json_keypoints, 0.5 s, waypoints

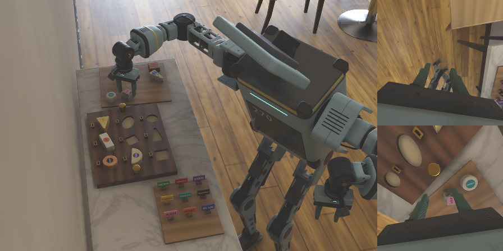R 320 -628 91, 0 0 -100, 41 -91 0, 57. L 328 392 182, 0 0 -100, 59 -80 0, 48. Base. Camera 1306 750 1441, -52 -52 -68, -72 70 1
{"right": {"points": [320.4, -628.5, 210.7, 304.4, -593.3, 90.7, 336.4, -663.5, 90.7]}, "left": {"points": [328.1, 391.4, 301.7, 348.2, 364.3, 181.6, 307.9, 419.0, 181.7]}, "base": [0.0, 0.0, 0.000]}

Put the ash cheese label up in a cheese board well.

{"right": {"points": [291.1, -672.2, 204.3, 277.1, -636.5, 84.3, 304.5, -708.6, 84.4]}, "left": {"points": [328.3, 391.3, 301.8, 348.4, 364.3, 181.8, 308.1, 418.9, 181.9]}, "base": [-0.1, -0.1, 0.000]}
